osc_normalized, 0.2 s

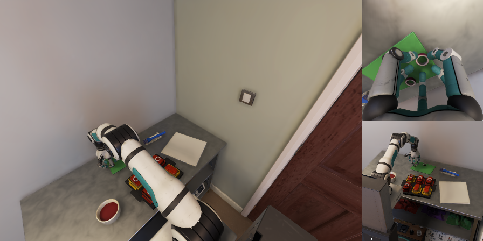R 750 42 44, 0 0 -100, 100 -3 0, 44, tips 0 -30 147, 29 -9 147, 18 24 146, -18 24 146, -28 -10 146. Base. Camera 4 126 866, 55 -56 -62, -71 -70 0

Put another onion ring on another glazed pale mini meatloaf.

[0.001, -0.005, -0.113, 0.000, 0.000, 0.000, 0.47, 0.000, 0.015, 0.001, -0.019, 0.004, 0.002, -0.006, -0.013, 0.000, 0.004, -0.011, 0.002, 0.013, 0.007, 0.000, 0.000, 0.000, 0.000]
